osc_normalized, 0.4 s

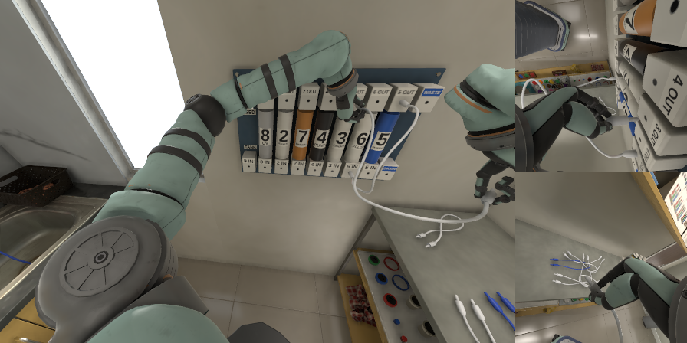R 541 -131 1260, 4 -1 -100, -13 -99 0, 2, tips 14 30 104, 13 50 106, 6 38 53. L 628 153 1352, 91 -35 -21, 27 16 95, 3, tips 11 -30 104, 20 -45 106, 4 -46 105. Base. Head 40 36. Camera 75 57 1509, 60 52 -61, 64 -77 -2

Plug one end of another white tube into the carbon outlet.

[0.002, 0.001, -0.001, 0.000, 0.000, 0.000, 1.00, 0.000, 0.000, 0.000, 0.000, 0.000, 0.000, 0.000, 0.000, 0.000, 0.014, 0.009, -0.001, 0.000, 0.000, 0.000, 1.00, 0.000, 0.000, 0.000, 0.000, 0.000, 0.000, 0.000, 0.000, 0.000, 0.000, 0.000, 0.000, 0.000, 0.000]
